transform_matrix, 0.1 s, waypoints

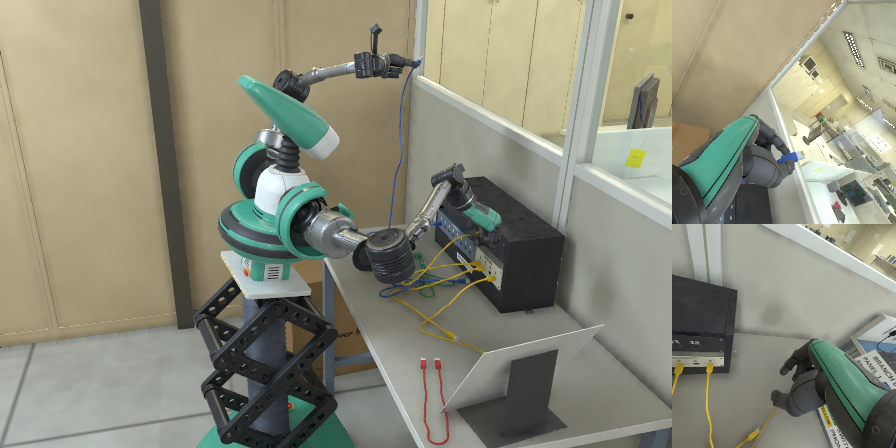R 485 -345 1048, 14 15 -98, 76 -65 0, 14, tips 15 26 124, 16 67 126, 6 44 74, -10 40 66, -22 39 59. L 526 131 1437, 97 -16 -17, -16 -99 3, 1, tips 15 -36 124, 16 -58 125, 7 -45 63, -10 -43 56, -22 -42 51. Base. Camera -487 -1559 1776, 37 83 -41, 91 -41 0
right matrix: 0.632 0.763 0.136 0.485 0.747 -0.646 0.155 -0.345 0.206 0.004 -0.979 1.048; gripper: 0.014; thumb: 0.015 0.026 0.124; index: 0.016 0.067 0.126; middle: 0.006 0.044 0.074; ring: -0.010 0.040 0.066; little: -0.022 0.039 0.059
left matrix: 0.169 -0.158 0.973 0.526 0.007 -0.987 -0.162 0.131 0.986 0.034 -0.166 1.437; gripper: 0.001; thumb: 0.015 -0.036 0.124; index: 0.016 -0.058 0.125; middle: 0.007 -0.045 0.063; ring: -0.010 -0.043 0.056; little: -0.022 -0.042 0.051
base: 0.000 0.000 0.000

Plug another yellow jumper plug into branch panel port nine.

right matrix: 0.632 0.763 0.136 0.486 0.747 -0.646 0.155 -0.345 0.206 0.004 -0.979 1.047; index: 0.015 0.067 0.126; ring: -0.010 0.040 0.065; little: -0.021 0.040 0.059
left matrix: 0.168 -0.173 0.971 0.525 0.005 -0.984 -0.176 0.131 0.986 0.034 -0.164 1.436; gripper: 0.000; thumb: 0.018 -0.058 0.115; index: 0.020 -0.037 0.115; ring: -0.011 -0.043 0.056; little: -0.022 -0.042 0.050
